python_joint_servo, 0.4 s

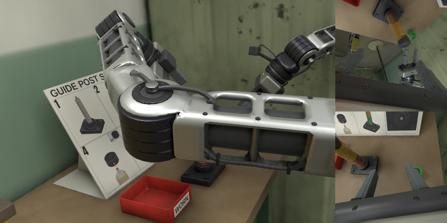R joints 108 54 -108 123 -119 51 56, 495 -134 144, 63 31 -71, 45 -89 0, 58. L joints 95 34 -75 70 125 -91 -105, 504 97 237, -17 -62 -77, 58 -69 43, 110. Torso joints 375. Camera 6 659 454, 66 -68 -31, -74 -67 -9
right.servo_j([1.879, 0.951, -1.880, 2.149, -2.081, 0.883, 0.970])
right.gripper.move(0.058)
left.servo_j([1.665, 0.592, -1.314, 1.220, 2.180, -1.591, -1.832])
left.gripper.move(0.110)
torso.move(0.375)

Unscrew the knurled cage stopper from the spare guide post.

right.servo_j([1.882, 0.952, -1.879, 2.148, -2.076, 0.883, 0.967])
left.servo_j([1.877, 0.336, -1.636, 1.058, 2.267, -1.615, -2.021])
torso.move(0.374)
